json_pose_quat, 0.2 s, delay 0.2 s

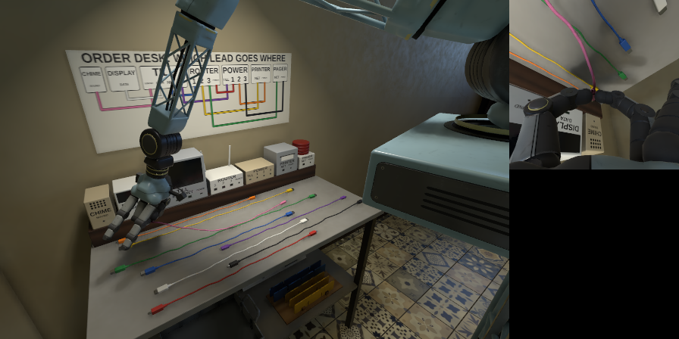R 756 363 923, 22 22 -95, -49 87 9, 2, tips 0 -15 158, 30 126 155, 0 11 160, -30 126 155. Base. Camera 67 530 1366, 68 -62 -40, -68 -73 -2
{"arm": {"position": [0.756, 0.363, 0.923], "rotation": [0.138, -0.246, 0.956, 0.080], "gripper": 0.002, "thumb": [0.000, -0.015, 0.158], "index": [0.030, 0.126, 0.155], "middle": [0.000, 0.011, 0.160], "ring": [-0.030, 0.126, 0.155]}, "base": [0.000, 0.000, 0.000]}

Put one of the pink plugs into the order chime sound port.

{"arm": {"position": [0.761, 0.404, 0.923], "rotation": [0.187, -0.128, 0.973, 0.034], "gripper": 0.000, "thumb": [0.000, 0.003, 0.145], "middle": [0.000, -0.016, 0.141]}}
